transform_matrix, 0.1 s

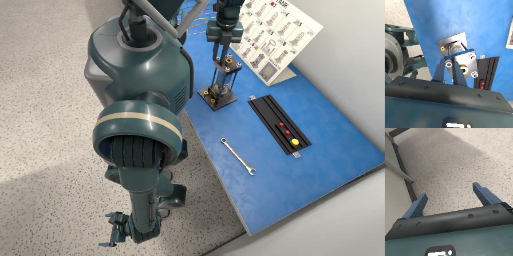R -183 -311 478, -82 -1 -57, -1 100 0, 110. L 259 195 1096, 0 -1 -100, 100 7 0, 19. Base. Camera 134 -428 1568, 6 55 -84, 100 2 9
right matrix: -0.574 -0.012 -0.819 -0.183 -0.006 1.000 -0.010 -0.311 0.819 -0.001 -0.574 0.478; gripper: 0.110
left matrix: -0.070 0.998 0.004 0.259 0.998 0.070 -0.007 0.195 -0.007 0.004 -1.000 1.096; gripper: 0.019
base: 0.000 0.000 0.000

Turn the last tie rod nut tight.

left matrix: -0.070 0.998 0.003 0.259 0.998 0.070 -0.005 0.195 -0.005 0.003 -1.000 1.095; gripper: 0.009
